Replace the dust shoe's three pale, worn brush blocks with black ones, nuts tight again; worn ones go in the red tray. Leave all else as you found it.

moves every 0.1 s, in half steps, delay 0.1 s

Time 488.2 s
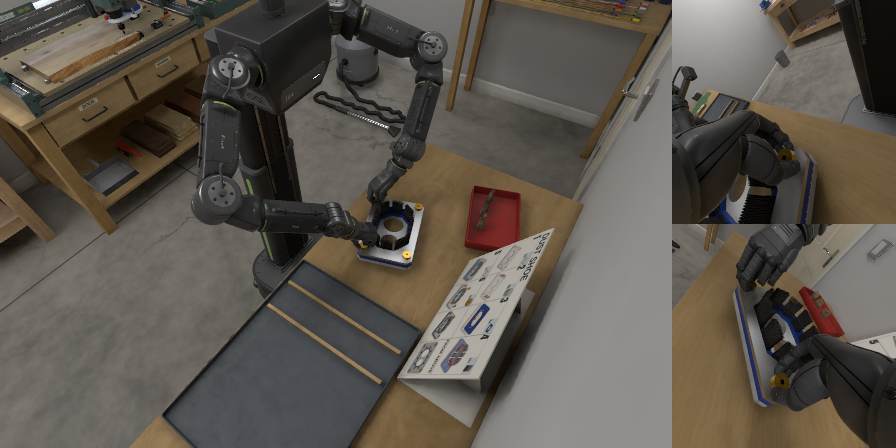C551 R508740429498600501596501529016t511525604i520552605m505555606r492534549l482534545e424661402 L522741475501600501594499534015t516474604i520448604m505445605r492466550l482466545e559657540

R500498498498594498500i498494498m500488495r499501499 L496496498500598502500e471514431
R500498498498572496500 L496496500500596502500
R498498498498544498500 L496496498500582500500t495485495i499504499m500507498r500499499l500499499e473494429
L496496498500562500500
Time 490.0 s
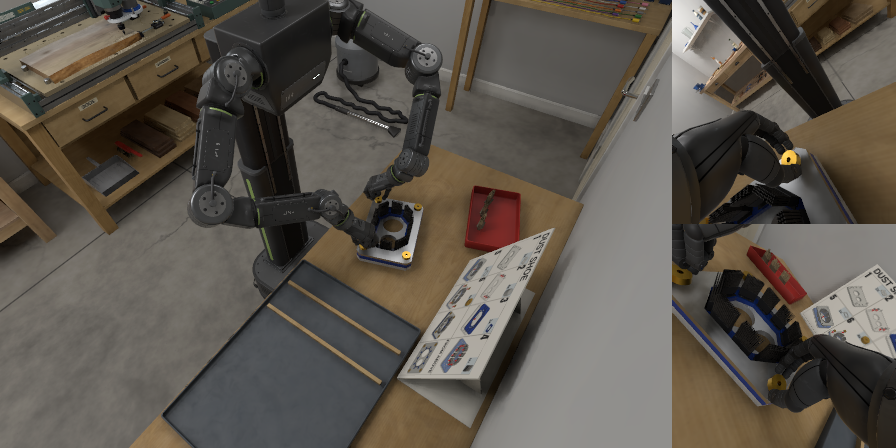C551 R508738429500600500600500494024t512521604i519556605m505559606r492535547l482535543e418667406 L522738475501600500598499479023t514479605i520445605m505441605r491464547l482465543e555656529

R500480502500410502500m500502499r500499503l501498503 L498480502500414500500i500497500r500500501l500500501e531478563
R500484498500396500500i500502500r500499505l501498503 L500486502500400500500t499501500i500497500r500501505l501503503e531478571
R500486492500390500500r500499504l500499504 L502488502498392500500r500501504l500501503e529474569
R502488490502392498500r500499504 L500492502498392502500l500501505e525466556
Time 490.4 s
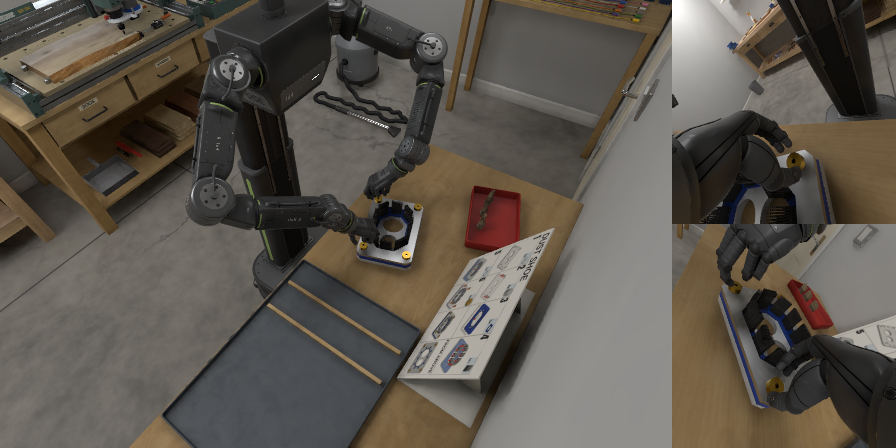C551 R507736429498600499590502543029t512519604i519560605m505561605r492534553l482533547e424657401 L522736474502600501596498526028t513481604i520441605m505440605r491465551l482467545e560652538

R504490494502404498500l500500502 L498494502498406502500t499500500r500502503e519462534
R504492500504420496500r500500502 L496496502498424502500l501501503
R502494502504434498500l501500501 L496498502498438502500r500501503
R500498504504442498500 L498500502498446500500
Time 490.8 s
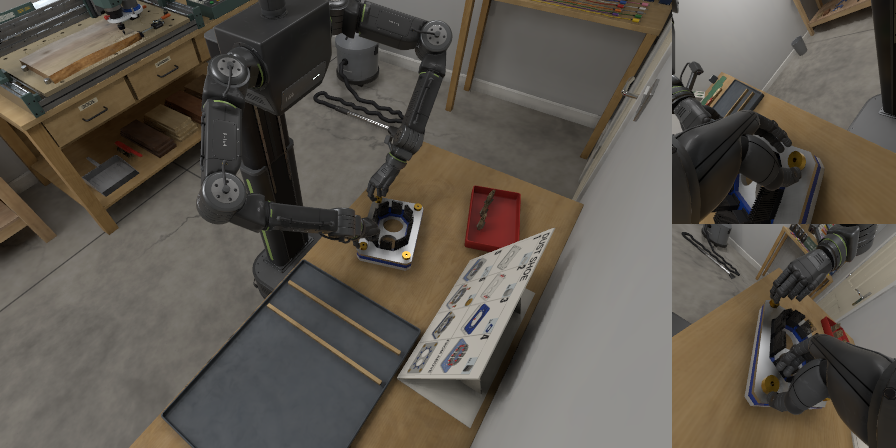C551 R508735428499600499562501579029t512519604i519560605m505561605r492534555l482532549e431656401 L522735474501600501575499566029t513481604i520440605m505439605r491467554l482467549e562646542

R498500504502446500500 L494500504498450502500l500500501e504472494
R500504502500434500500 L490502504498440504500r500499501
R500508502500414500500e574512515 L490506504498420504500
R500512504500408500500e584508518 L500512504498410500500
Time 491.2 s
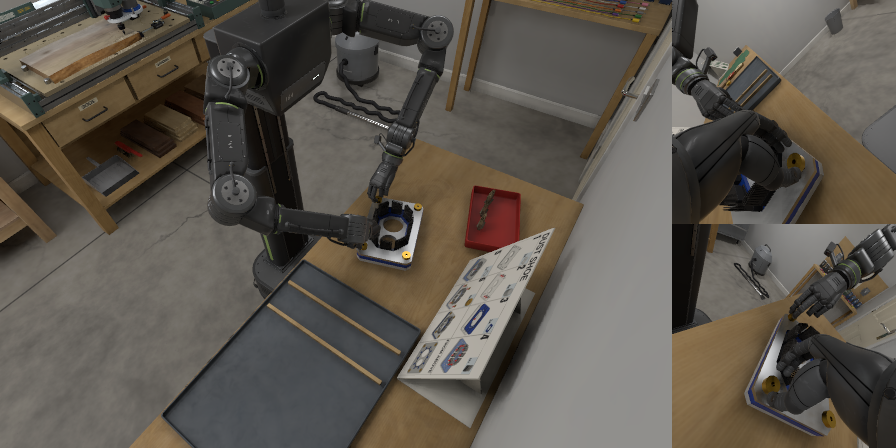C551 R508736428500600500532500595029t512519604i519560605m505561605r492534556l482532550e437659402 L520736474499600501552499585029t512481604i520440605m505439605r491467555l482467550e563649547

R500518506500430500500e570506517 L514518502498428496500
R500522502 L516522502498454496500
R498522500 L508522500
R498516498t500504500i500496500m500496500 L502518498498492498500t500496500i500503500m500505500
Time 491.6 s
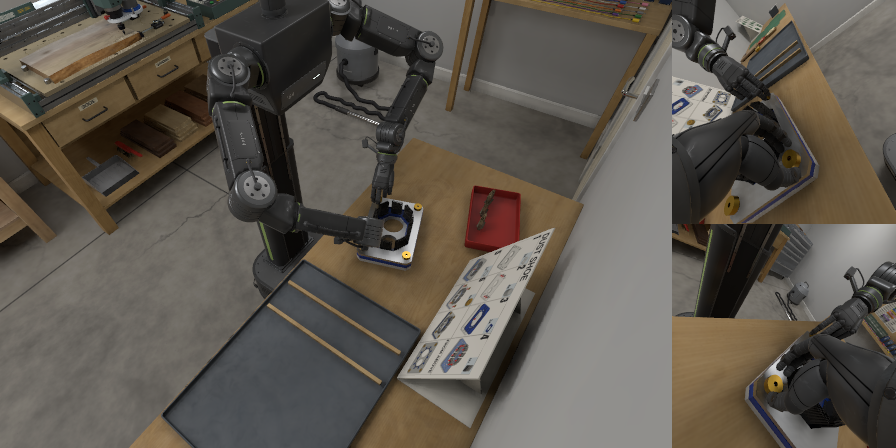C551 R508739428500600500502500600029t512519604i519560605m505561605r492534556l482532550e446660404 L522739475500600500523500597029t512481604i520440605m505439605r491466555l482467550e558664557

Rt500505500i500495500m500495500 Li500504500
R498504502i500495500m500495500 L498504500t500496500m500505500
Rt500504500i500495500m500495500 Lt500496500i500504500m500505500
R498500504500504500500t500499500i500495500m500495500 L498500502500506500500t500501500i500504500m500501500
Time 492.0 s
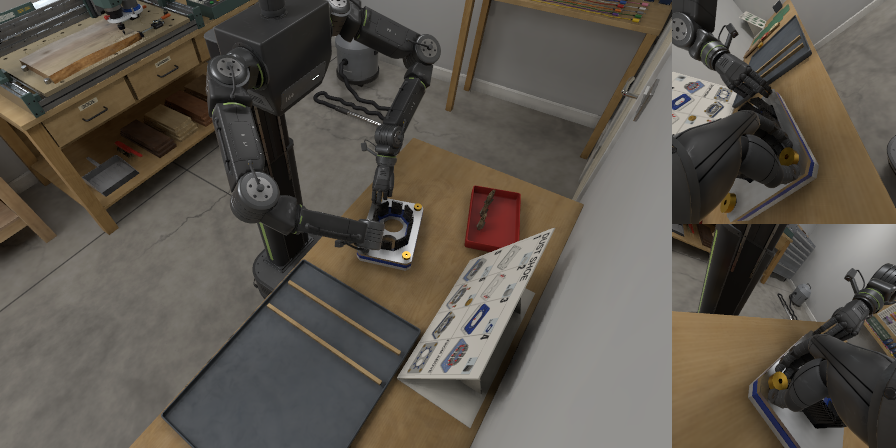C551 R508740428500600500502500600020t512522605i520555606m505555605r492534556l482532550e446660405 L522740474500600500522500597020t513477604i520444605m505444606r491466555l482467550e558665558

R498500504500518500500t500502500i500499500m500499500 L498500502500518500500i500504500
R498500502500534500500t501510498i500498499m500498499r500500499l500501499 L498500502500534500500t500495499i500501500m500504499
R498500502500550500500t502517495i499495498m500495497r500500497l500500498 L496500502500552500500t501488497i499504498m500507497r500500498l501500498e527418427
R498498502500562500500t502518495i499493498m500493497 L492500502500564502500t501483495i499507497m500509496
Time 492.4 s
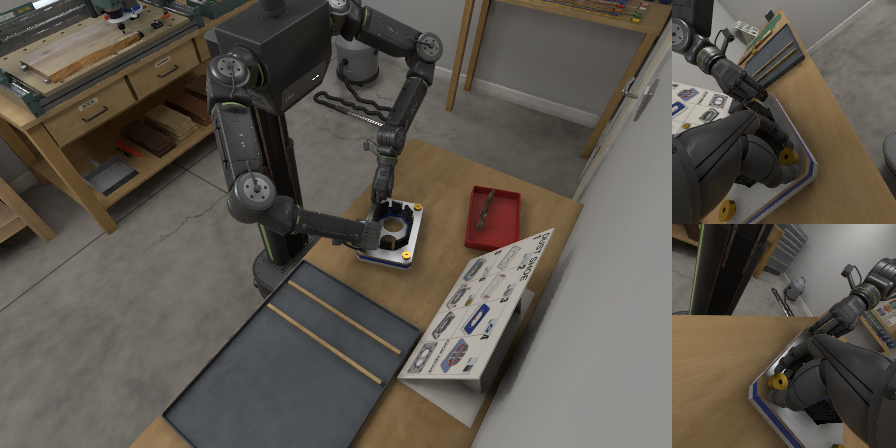C551 R508740428499600500515500599018t512523604i520553605m506554605r492534554l482533549e443660404 L521741474500600500536500593019t512477604i520446605m505446605r491466555l482467550e560660553

R498498502500566500500t502511497i499496499m499495498l501500498 L500500502500564498500t502483495i499506498r500500497e511362356
R498498504500558498500t502511497r500500498l501500498 L508498500500554496500i500504499l501500498e504410406
R498498504500546498500r500500498 L512498502500544496500r500500498e500482478
R500498504500538498500r500500498l500500498 L508498502500538498500t499484495r500500498l500500498
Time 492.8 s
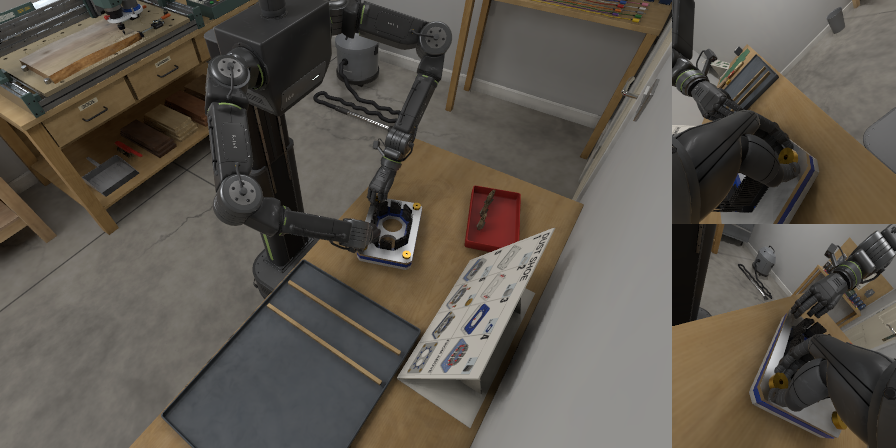C551 R508740428500600500545500589017t512524604i519553605m505554605r492534552l483533546e436659402 L522741474501600500563499578017t515476604i520447605m505446605r492466552l483467547e562646539

R502498504500534500500t503513496i500495498m500494497r500500498l500500498 L502498504500536502500
R502498504500532500500r500500498 L500498504500536502500t497485495r500500498l500500498
R500498502500532500500r500500498l500501499 L498498504500534502500
R500498502500540500500t503514496r500501498l500501499 L498498502500540502500t498486496r500499498l500499498
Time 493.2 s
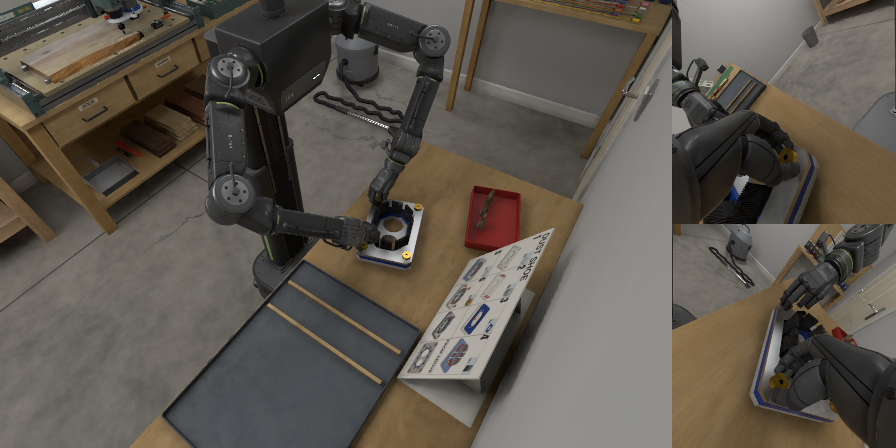C551 R508740428500600500560500580017t512524604i520553605m505555605r492534549l482533544e433658401 L522741474501600500577499564017t514475604i520447605m505446605r492467550l482467545e561652543

R500500500498558502500t503515495i499494498m499493497e486476490 L498498502500560500500t498490497i499503499m500506498r500499498
R500500502498578502500l500501499e480476490 L498498502500580500500t498489497
R500500504500592502500t503514496r499501499e460504501 L498498502500596500500t498487496i499504499m500507498r500499499l500499499
R500500506502600500500i498492498 L498498502500602502500t499485495i499505499m500509497
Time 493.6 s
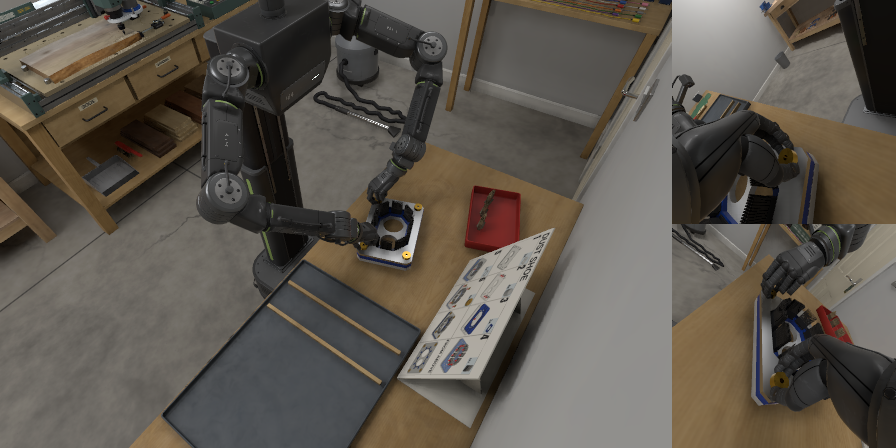C551 R507740428499600499584501554016t512526604i520554605m506556606r492535548l482534543e429656400 L522741475501600500594499533017t513476604i520447604m505446605r492466548l482466544e559657540

R502500504502606500500 L498498500500608502500r500499499
R502500502498610500500 L498498502500610500500e464500409
R502498500498596498500 L498498502500594500500r500499499
R500496500496574496500t504514496i499494498m500491497r500501499l500501500 L498498502500572500500
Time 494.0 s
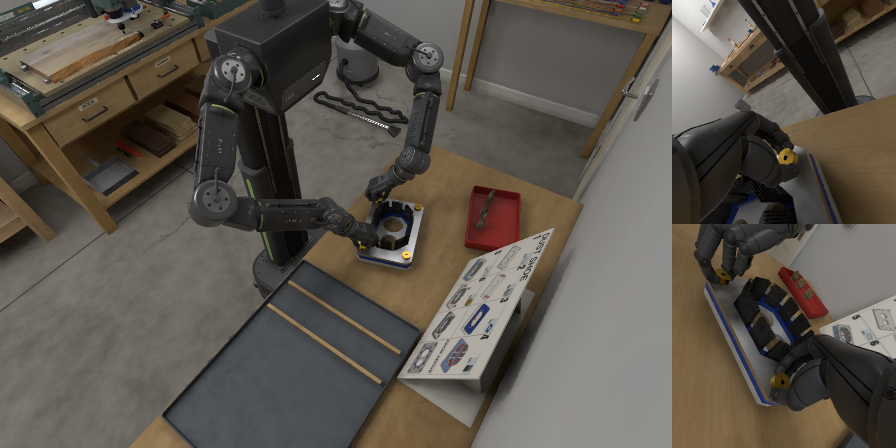C551 R508740429498600501600502503016t511525604i519552605m504555605r491535547l482534543e421666405 L522741475500600499598500478017t513476604i520448605m505446605r492465547l482465543e554658528

R500498500498546496500 L496498502502544500500
hold
R498498500498510500500
Rt502510497i500496499m501494498
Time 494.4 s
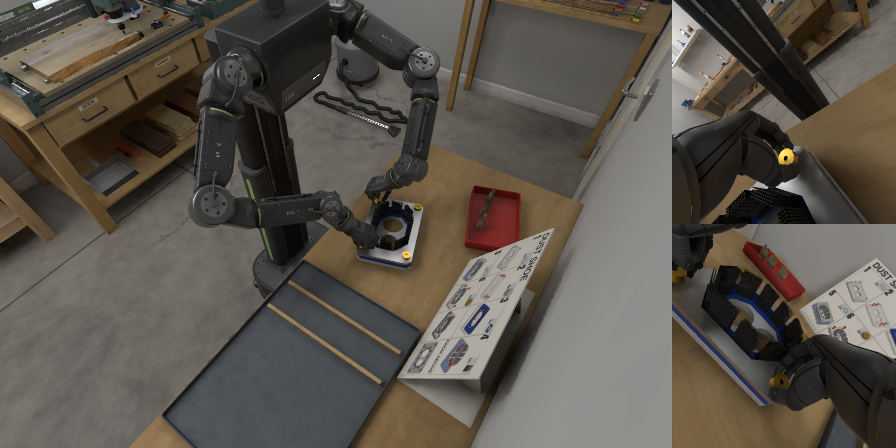C551 R508740429500600501599500484016t513525604i519553605m504554605r491536547l482535543e419670407 L522741475499600500592501460017t513476604i520448605m505446605r492464547l482465543e552658524

R498498502t501509497
hold
hold
hold
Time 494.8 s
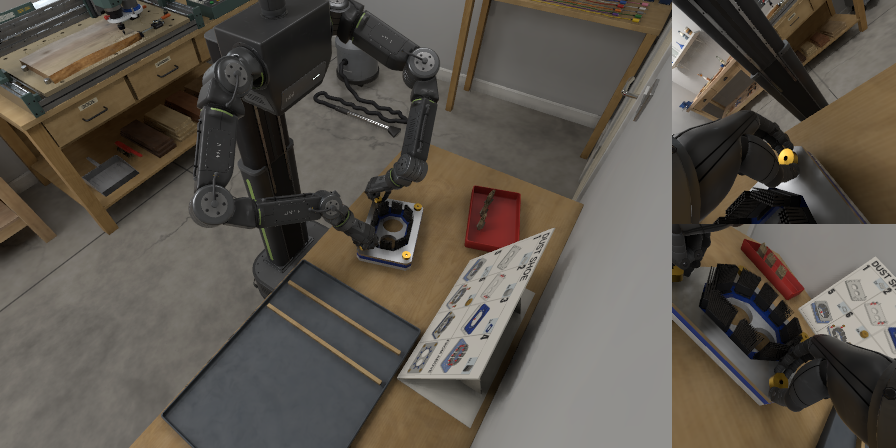C551 R508740429500600500599500483017t513524604i520553605m506555605r491536547l482535543e419670407 L522741475499600500591501459017t513476604i520448605m505446605r492464547l482465543e552658524

hold
Rt501508498i499497499m499495498 Lt499486496i500503499m500507498
R498498502500498500500t500503499i500499499m500498499 L498496502500498498500t499494499i500501500m500503499
R498492502500494500500t500499500i500501500m501500500 L498492502500494498500t500501500i500499500m500499500
R498484502500488500500t500499500i500501500m501501500 L498484502500486498500t500501500
R498476502500474500500t500498500i500502500m500502500 L498478502498474498500t500501500i500498500m500498500
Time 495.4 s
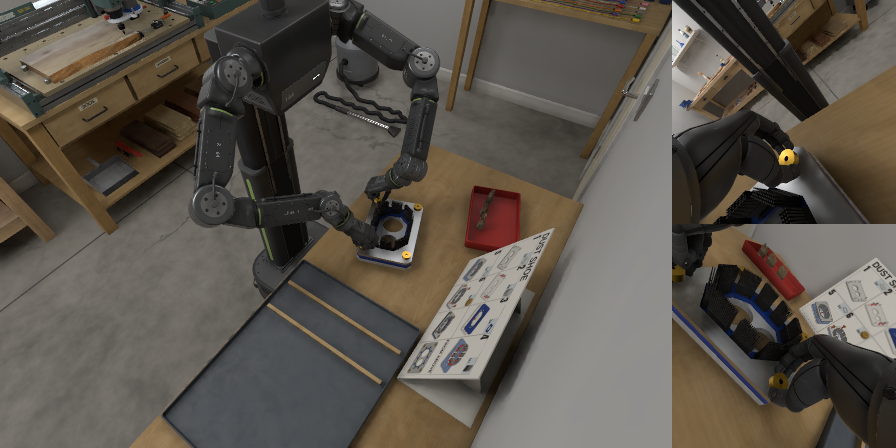C551 R508740429500600500599500486020t513523604i520555605m506556606r491536547l482535543e419669407 L522740474500600500592500462020t513479605i520447605m505445606r492464547l482465543e552657524

R498474504500458500500t500498500i500502500m500502500 L500474504498458500500t500501500i500497500m500498500e525480534
R498476502500432502500t500497500i500503500m500503500 L500476504498432500500t500503500i500496500m500496500e533478553
R500482502500410502500i500504500m500503500r500500501l500500502 L500482504500408500500i500496500m500496500r500501501l500501502
R500484498500396500500t500498500r500498505l501498504 L500486502500392500500r500502505l500501503
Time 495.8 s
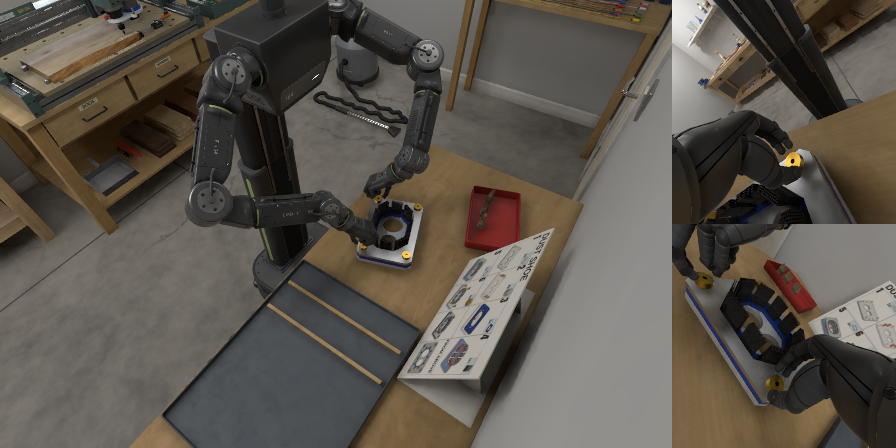C551 R507737429498600500599502516026t513520604i520558605m506560605r491536547l481535543e421662403 L522736474501600500600499491026t513481605i520443605m505441606r492464547l482466543e557654531

R502486494500392498500r500499504l501497504 L500490502500386502500i500498501r500501504
R504488492502394498500m499500500r500498504l500498504 L500492502498388502500l501501504e527470563
R504490496502410496500r500498503l500500502 L498494502498406502500t499500500i500499500r500500504e521464544
R504490502504426496500r500499503l500500502 L498496502496426502500l501501503
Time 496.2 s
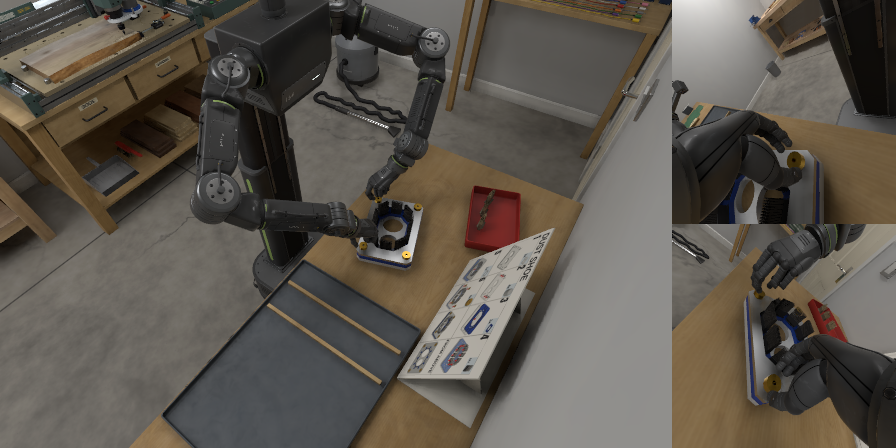C551 R507736428498600498575502566028t513519604i520560605m505560605r491533553l482533548e428655400 L522735474501600501588498547029t513482605i520441606m505440606r492466552l482467548e561650541

R502494504504442498500 L498498502498442502500r500501504
R500498504502450500500 L498500502498450500500r500500502l500500501
R500500502502454500500r500501501l501500501 L498500502498452500500
R498500502500456500500 L496498504500454500500e502456476
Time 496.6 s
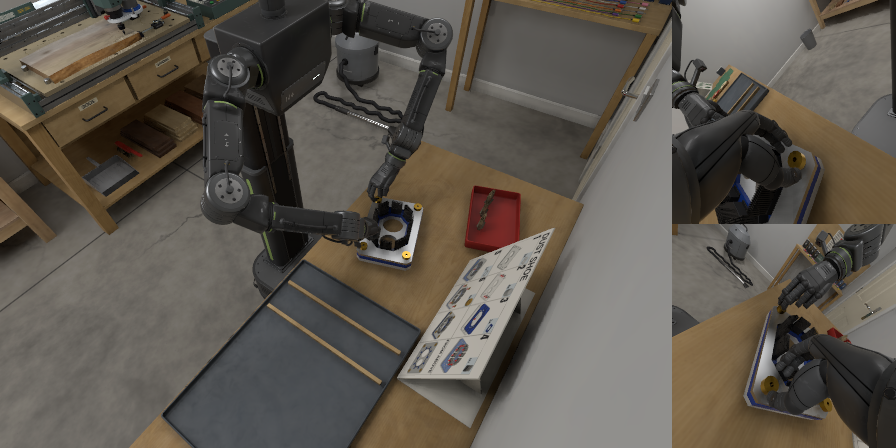C551 R508735428500600500553500585028t513519604i520560605m505560605r491533555l482533550e433657401 L522736474501600500570499571029t512482605i520440605m505440606r492466555l482468550e563643540

R498502502500446500500 L490500504500448504500
R498506502500430500500e560510513 L488504504500432504500
R500510504500416500500 L496510504498414502500
R502514504500428500500 L510516502496420498500
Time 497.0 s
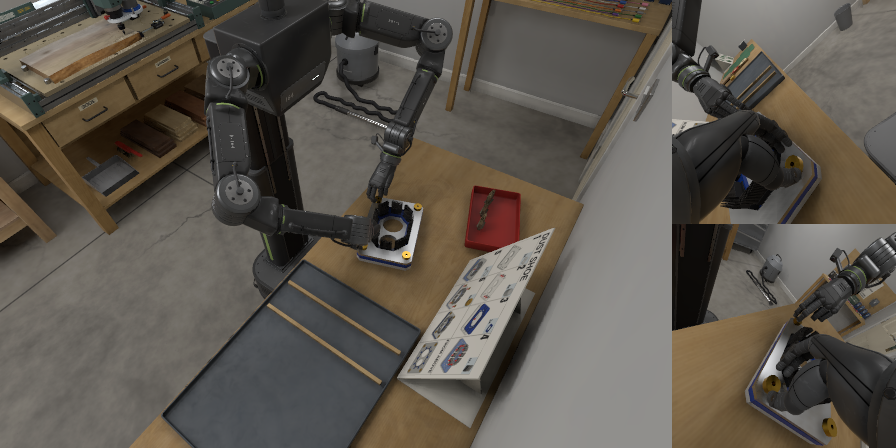C551 R508736428500600500522500598028t513519604i520560605m505560605r492534555l482533550e440659402 L520736474499600502545499589029t512482605i520440605m505440606r492466556l482467550e562653549

R500520504500452500500 L516522502496444496500
R498522502 L510522502
R496520500m500498500 L504520500t500498500m500502500
R498514500t500503501i500496501m500495500 L500514500t500494500i500504500m500506500
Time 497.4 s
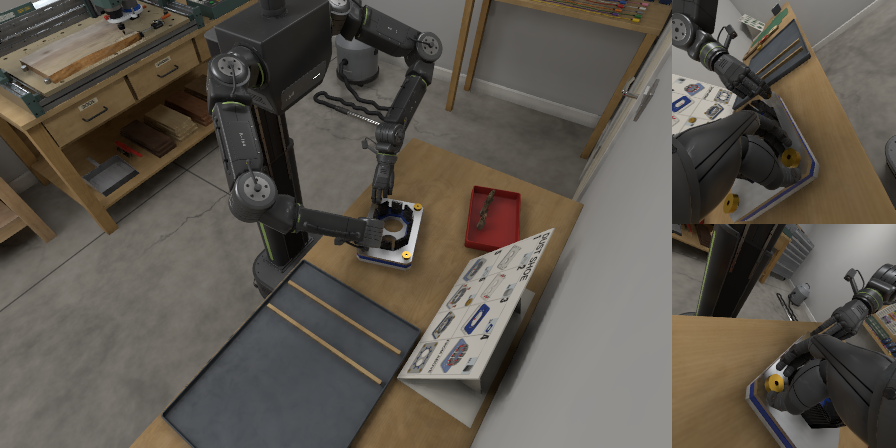C551 R508739428500600500502500600028t513519604i520560605m505560605r492534555l482533550e445661405 L522740475500600500523500597028t512481605i520440605m505440606r492466556l482467550e558664558

Rm500495500 L498508500
Rt500504500i500495500m500494500 Lt500495500i500504500m500506500
Rt500505500i500493500m500494500 Lt500495500i500505500m500500499
R498500504500510500500t500501500i500493500m500499500 L500500502500510500500t500501500
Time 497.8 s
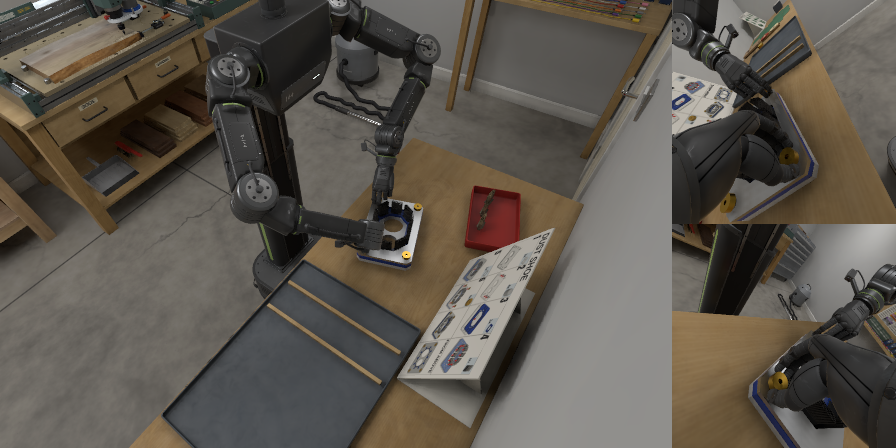C551 R508740428500600500501500600020t513522605i520554606m505554606r492534555l482533550e446661405 L522740474500600500522500597019t512476605i520445605m505444606r492466556l482467550e558665558

R498500502500524500500t500502499i500498499m500498499 L498500502500524500500t500498499i500501500m500504499
R498500502500542500500t500509498i499497498m500495498r500500499l500500499 L498500502500542500500t501491498i499503499m500508499r500500499e525434444
R498500500500558500500t501516496i498495498m500493497r500500497l500500498 L494500502500558500500t501486496i499505498m500509497r500500497l500500498
R498498502500566500500t502516496i498493498m500492497e454488485 L494500502502570500500i499505498m500508497l501500498
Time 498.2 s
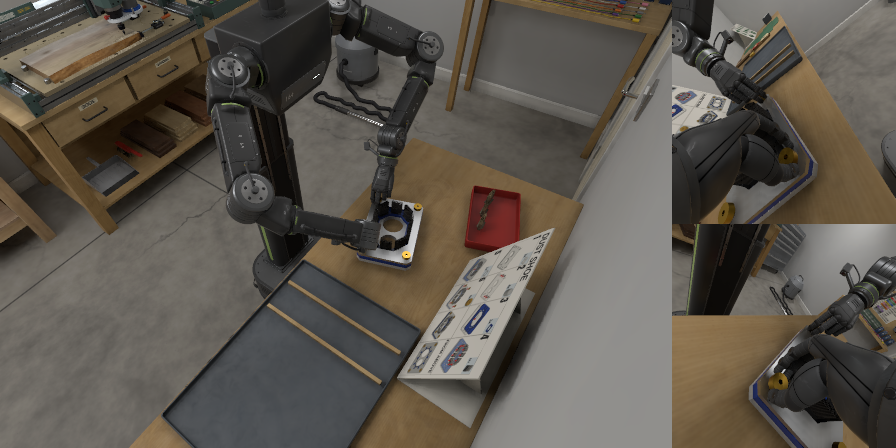C551 R508741428500600500519500598018t512523605i520553605m505554606r492534554l482533549e442661404 L521741474500600499539501592017t512476605i520446605m505445606r492466554l482467549e560658551

R498498502500562500500t502512497i499495499m500493498l501500498 L504500498502560496500t501486496l501500498e508390382
R498498502500552500500r500500498l501500498 L512498500502548496500t502484495m500508497r500500498l501500498e501460452
R498498502500540500500m499494498r500500498 L512498502500538498500t501482494i499505499r500500498e498518510
R500498504500534500500t502513496i499495498m499492496r500500498l500500498 L504498504500536502500i499507498m499509497r499500498l500500498
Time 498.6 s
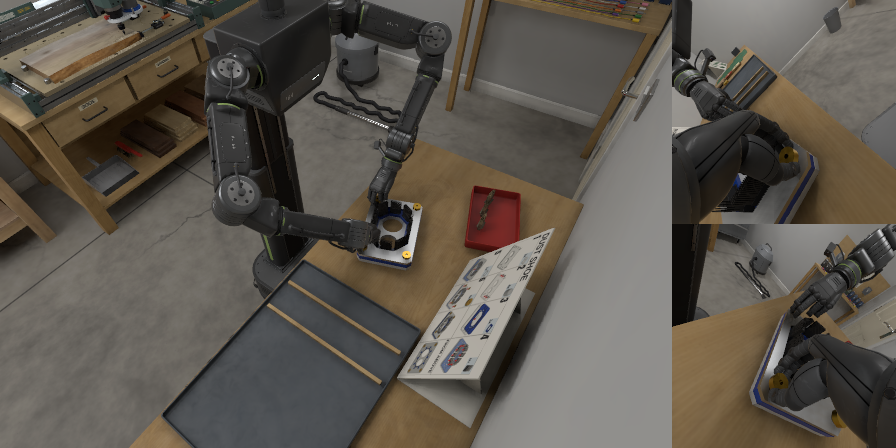C551 R508740428499600500547500588017t512523605i520552606m505554606r492534551l483533547e436659402 L522741474502600500564499577017t515475604i520446605m505445605r492466552l483467547e562647540

R500498504500532500500t503515496i499494498r500500498l500500498 L500498506500534502500t498484495r499500498l500500498
R500498504500530498500r500500498 L500498504500532502500r500500498
R500498502500530498500r500501498l500501498 L498498504500532500500
R500498502500536500500t503516495i499493498m500491497 L498498502500536502500r500499498l500499499
